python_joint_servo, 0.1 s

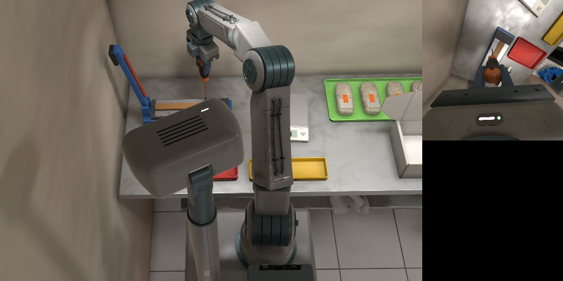R joints 3 34 30 84 -16 67 -93, 596 169 1106, -1 3 -100, -85 -53 0, 31. Torso joints 588. Base. Camera -448 110 2315, 54 2 -84, 0 -100 -3
arm.servo_j([0.047, 0.596, 0.518, 1.460, -0.277, 1.163, -1.623])
arm.gripper.move(0.031)
torso.move(0.588)
base.move(0.000, 0.000, 0.000)

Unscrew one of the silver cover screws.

arm.servo_j([-0.026, 0.570, 0.402, 1.468, -0.207, 1.136, -1.167])
arm.gripper.move(0.022)
